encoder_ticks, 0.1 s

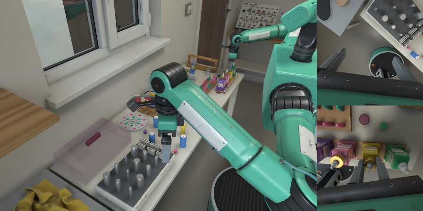R joints 56 106 -65 126 -86 78 -164, 345 -521 100, 1 2 -100, 9 -100 -2, 27. L joints 165 85 -137 105 -79 115 -140, 420 555 315, 1 2 -100, 35 -94 -1, 110. Torso joints 539. Base. Camera 255 1016 783, 31 -77 -56, -93 -38 0
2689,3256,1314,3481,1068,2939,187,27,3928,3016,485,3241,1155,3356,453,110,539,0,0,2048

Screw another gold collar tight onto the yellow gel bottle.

2689,3256,1314,3481,1069,2939,199,0,3928,3016,485,3241,1155,3356,453,110,539,0,0,2048
